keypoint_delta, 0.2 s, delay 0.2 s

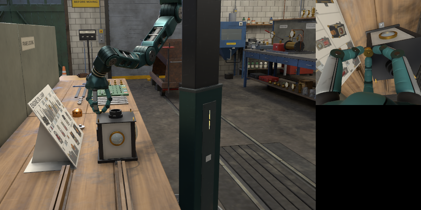R -257 332 1311, 1 100 0, 84 0 -54, 23, tips 0 -20 151, 18 10 152, -17 10 151. Base. Camera 517, 0 23 97, 100 1 0

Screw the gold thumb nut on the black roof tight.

R502500501486501475508501527t500499500i502501500m497501501 B500500500
